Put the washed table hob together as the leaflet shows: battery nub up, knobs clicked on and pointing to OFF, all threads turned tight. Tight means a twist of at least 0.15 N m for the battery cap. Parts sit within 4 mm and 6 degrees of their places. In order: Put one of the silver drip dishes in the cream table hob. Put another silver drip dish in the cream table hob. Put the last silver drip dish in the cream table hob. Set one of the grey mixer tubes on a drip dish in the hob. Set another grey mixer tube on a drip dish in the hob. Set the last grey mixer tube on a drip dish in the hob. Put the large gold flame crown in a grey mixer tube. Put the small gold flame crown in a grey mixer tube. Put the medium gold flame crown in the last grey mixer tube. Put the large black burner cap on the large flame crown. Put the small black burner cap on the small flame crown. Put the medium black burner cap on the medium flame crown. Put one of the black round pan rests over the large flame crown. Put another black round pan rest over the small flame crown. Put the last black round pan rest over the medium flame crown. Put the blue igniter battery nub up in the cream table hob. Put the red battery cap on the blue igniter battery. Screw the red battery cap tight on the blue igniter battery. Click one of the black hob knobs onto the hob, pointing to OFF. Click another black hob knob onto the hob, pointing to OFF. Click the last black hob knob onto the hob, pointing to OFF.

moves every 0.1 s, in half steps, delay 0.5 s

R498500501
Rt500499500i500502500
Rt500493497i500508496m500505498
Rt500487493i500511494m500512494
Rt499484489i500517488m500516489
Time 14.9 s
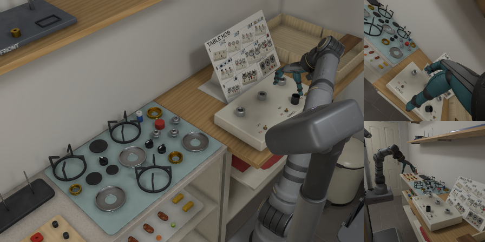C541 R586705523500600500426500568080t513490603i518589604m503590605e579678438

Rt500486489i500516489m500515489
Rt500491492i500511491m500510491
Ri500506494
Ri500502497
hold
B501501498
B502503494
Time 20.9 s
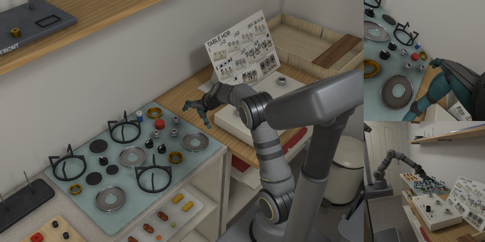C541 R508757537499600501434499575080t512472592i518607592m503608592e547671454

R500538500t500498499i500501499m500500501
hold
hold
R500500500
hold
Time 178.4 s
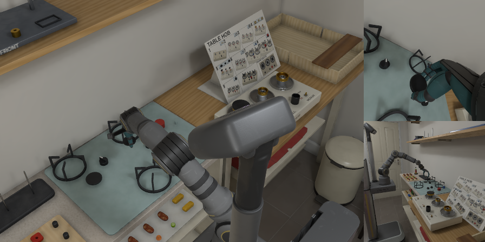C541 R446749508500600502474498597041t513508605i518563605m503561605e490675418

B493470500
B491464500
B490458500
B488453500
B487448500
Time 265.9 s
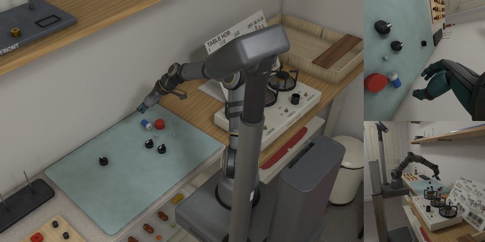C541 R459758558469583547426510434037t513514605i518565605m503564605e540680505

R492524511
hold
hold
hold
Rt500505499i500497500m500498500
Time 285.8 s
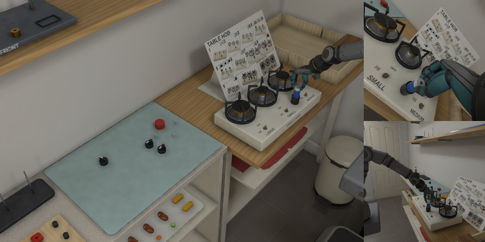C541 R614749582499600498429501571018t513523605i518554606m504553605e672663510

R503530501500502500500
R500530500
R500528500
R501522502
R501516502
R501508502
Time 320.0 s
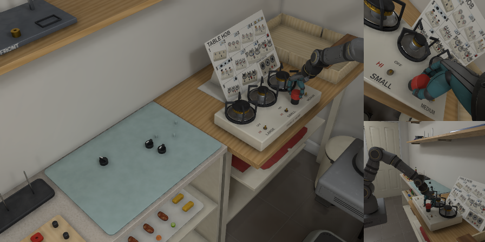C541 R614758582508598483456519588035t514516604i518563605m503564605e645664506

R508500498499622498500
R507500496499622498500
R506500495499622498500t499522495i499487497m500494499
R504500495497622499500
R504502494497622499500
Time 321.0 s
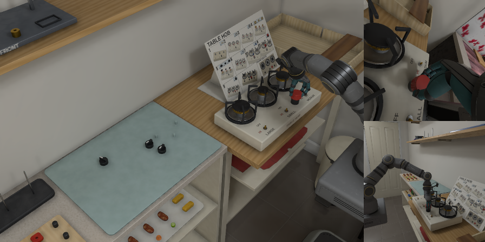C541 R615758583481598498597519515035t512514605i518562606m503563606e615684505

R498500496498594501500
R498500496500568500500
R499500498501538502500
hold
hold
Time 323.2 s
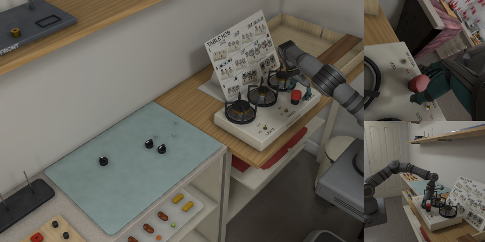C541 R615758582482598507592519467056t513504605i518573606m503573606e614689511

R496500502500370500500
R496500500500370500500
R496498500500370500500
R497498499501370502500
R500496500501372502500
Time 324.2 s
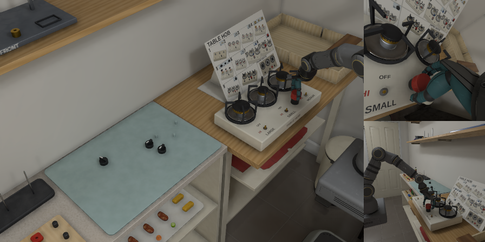C541 R614759581503598480489520597055t513505605i518573606m503573606e640665503

R499500498497370504500
R501500497496368502500e497540560
R503500496498368501500
R503500496498368501500
R504500498498370501500
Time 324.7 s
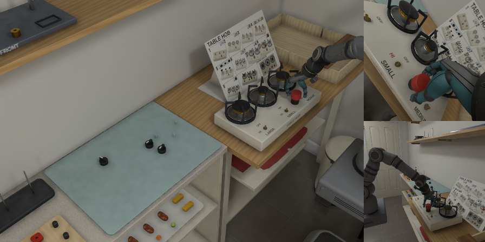C541 R614758581519598494409520536055t513505605i518573606m503573606e653667516

R506500499500372500500
R504500500500390500500
R503500501500412500500
R503500501499444498500
hold
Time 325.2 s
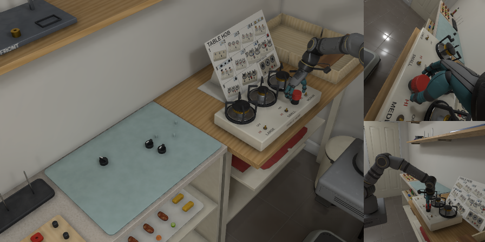C541 R615758581515598512422519441055t513505605i518573606m503573606e652677528

hold
R500500500
hold
Rt500501500i500499500m500498500
Rt500504500i500496500m500495500
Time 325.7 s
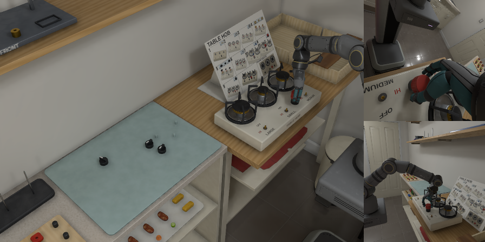C541 R615758581504598519477519405055t513505605i518573606m503573606e649682532

hold
Ri500496500m500495500
Rt500503500i500496500m500494500
Rt500503500i500496500m500494500
Rt500504500i500495500m500494500
Rt500504500i500495500m500499500
Rt500504499i500494499m500500499
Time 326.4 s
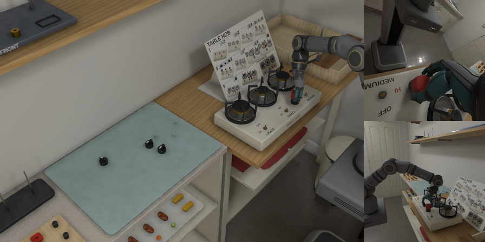C541 R615758581504598519480519404048t513508605i518570606m503569606e648682533

Rt500500499i500496500
Rt500507499i499495499m500495499
Rt501514498i499490498m500492498
R500498500500502500500t501515498i499489498
R498498501500522500500t501515497m500493498
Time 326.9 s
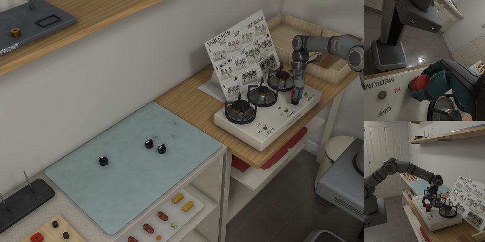C541 R615758581504598519480519404039t513512604i518563606m503565605e648682532

R498498501501548502500t500514498
R496498502501580502500
R496498502500604500500t500515498i500489498
R495498503500620500500t501517496i500488497m501492498
R496498505500626500500t501519496i499486497
R496498506500628500500t501520495i499486496m501491498
R498498505500628500500m500491498
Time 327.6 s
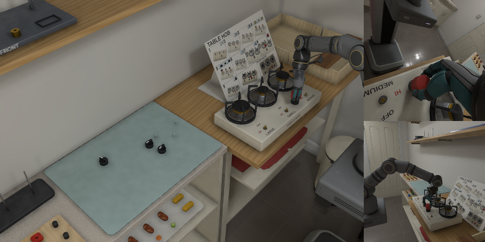C541 R615758581507598518464519409036t513514604i518562606m503563605e649681532

R499498507500628500500
R501498506502628499500
R502500508502628499500
R504498507502628499500
R505500506500628500500
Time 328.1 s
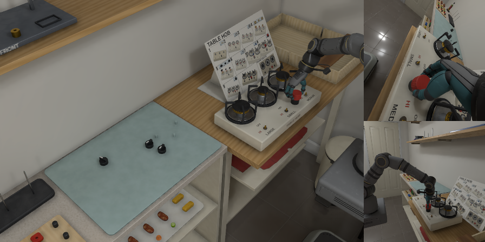C541 R614758581519598505406519473035t513515604i518562605m504563605e653673524

R505500506500628500500
R507500505502628499500
R506500504501628497500
R508500503501628497500e408524457
R508498503501628497500
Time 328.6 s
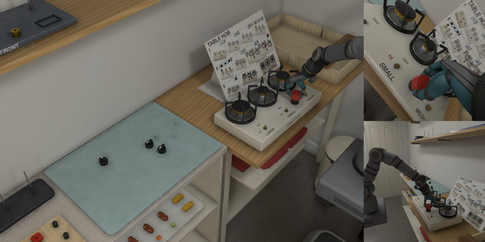C541 R614759581513598486432520571035t513515604i518563605m503563605e650665510

R507498501501628497500
R508498498501628497500
R508498498499628498500
R507498496499628498500
R506500495499628498500
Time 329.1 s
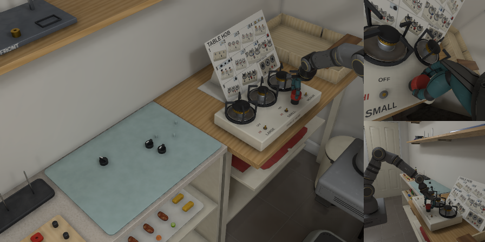C541 R614759582497598480512520597035t514515604i518562605m503563605e638666503

R504500495499624498500
R504498494498608501500
R504498494498588501500
R503498492498566501500
R501498493498548501500t509521496i498489497
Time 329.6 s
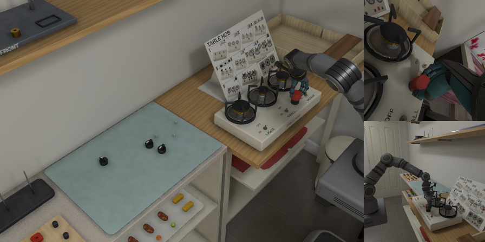C541 R614759583482598494592519535035t513514604i518562605m503563605e617680502

R500498491498538501500
R499498494498534501500t513521496
R499498494499524503500
Rt515521496
hold
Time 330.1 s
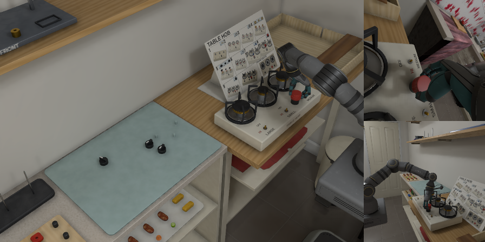C541 R615759583482598506595519476034t505514603i520560605m504564605e614688509

Rt517522495i496489497
hold
Rt512518497i497490498m500492498
Rt505507500i499496500m500497500
Rt499500500i501500500m500501500
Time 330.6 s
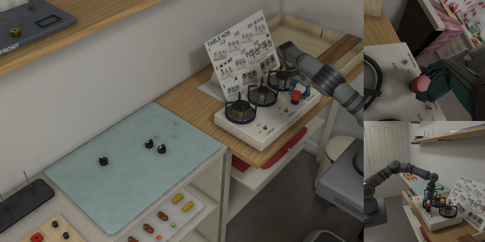C541 R615759583483598509589519459034t505514603i520560605m504563605e614690512

R498496496t499499500i500501500m500501500
R499494498t500499500i500502500m500502500
R500472500t500498500i499502500m500503500
R500450500t501495500i499505500m500505500
R492436497499490498500t505491500i499512500m500510500
R481440494498478496500t506493501i498510500m500508500
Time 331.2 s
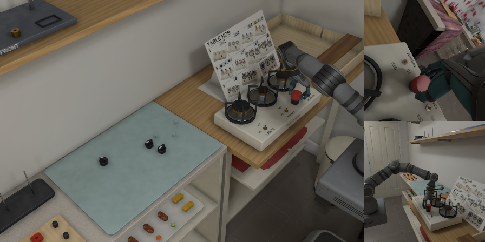C541 R615759582483598509589519459037t505513604i521561605m504564606e614690512

R468458490498468496500t505496501i498506500
R459476485498464496500t503499501
R453490483497460495500t502500500
R451496483497460495500i499500500
R449500483499460494500t501500500
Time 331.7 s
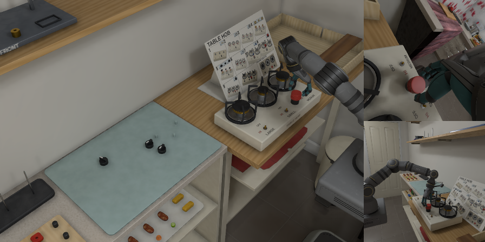C541 R614750582483598508590519461053t507506604i520571606m504572606e616687510

R449500483500460496500t501500500
R451500483500460496500
R451500483500460496500
R451500483502460495500
R451500483502460495500
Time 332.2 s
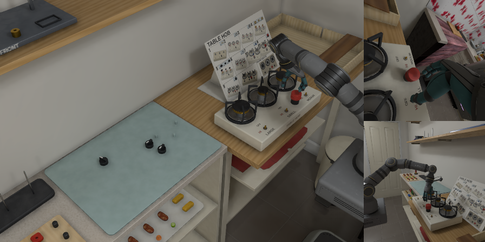C541 R605746578485599502598515488058t512504605i518574605m504575606e614686505

R451500483502460495500
R451498483500462496500
R451498483503462496500
R451500483503462496500
R450500481503460496500
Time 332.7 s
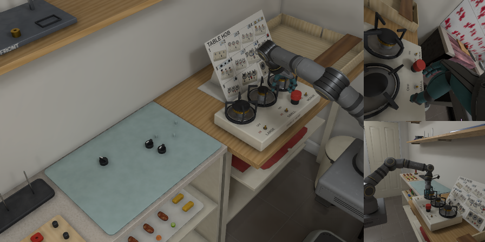C541 R595746574489599498598511516058t512504605i518574605m504575606e612686500

R451500483503460496500e491504473
R451500483503460496500
R451500483503460496500
R451498483503460496500
R451498483503460496500
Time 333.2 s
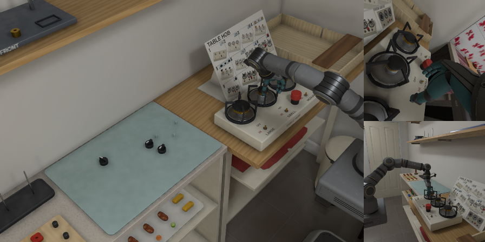C541 R582746570494600497588506548058t512504605i518574605m504575606e611686494

R452498482505460497500
R455500482505462497500
R469500487504474498500
R484500495
hold
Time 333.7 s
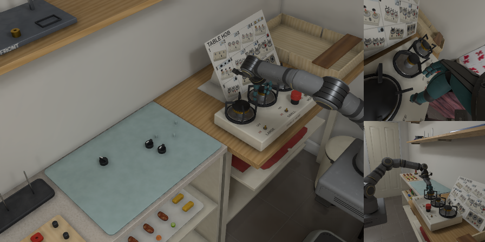C541 R572746566498600498571503570058t512504605i518574605m504575606e609686490

hold
hold
hold
hold
R504500503
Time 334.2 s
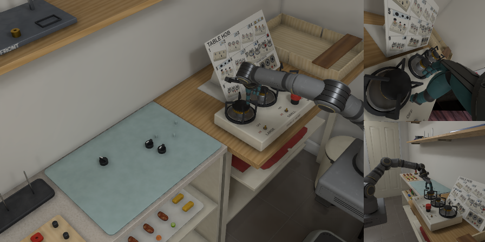C541 R564746562501600500552499585058t512504605i518574605m504575606e609686487

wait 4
B501503500
B504508500
B508515500
B511522500
B514528500
B517534501
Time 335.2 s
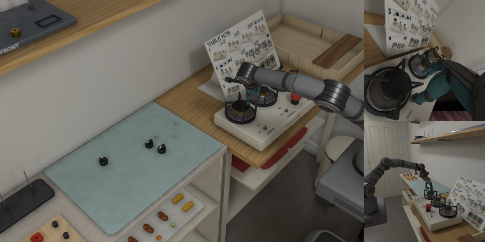C541 R564746563500600500552500585058t512504605i518574605m504575606e609686487

B520539501
B523545500
B525549500
B527554501
B529557501
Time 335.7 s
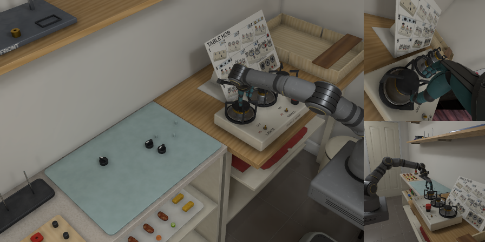C541 R555746559500600500552500585058t512504605i518574605m504575606e600686483

B531560500
B532563500
B533565501
B533565501
B533565500
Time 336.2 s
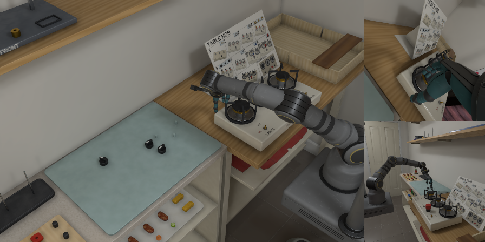C541 R525746549500600500552500585058t512504605i518574605m504575606e567686472

B533565500
R501498502 B533564501
B532563501
B531561501
B529557500
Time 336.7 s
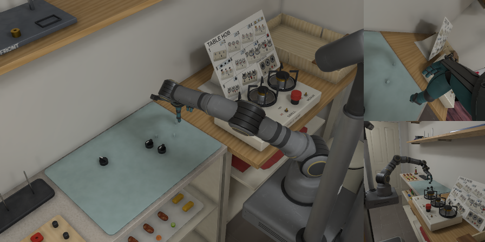C541 R492746537500600500552499585058t512504605i518574605m504575606e538686462

B527553500
B525549500
B522545501
B520539501
B517534500
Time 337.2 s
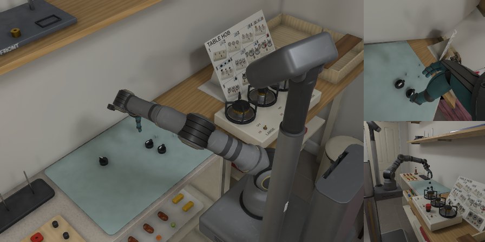C541 R456746525500600500552499585058t512504605i518574605m504575606e502686449

B514528500
B511521500
B508515500
B504508500
hold
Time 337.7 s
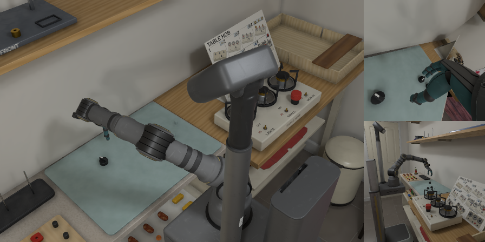C541 R427746514500600500552499586058t512504605i518574605m504575606e472686438

hold
hold
hold
R496532502500494500500t500502500i500498500m500498500
R496566505500490500500t500504500i500495500m500495500
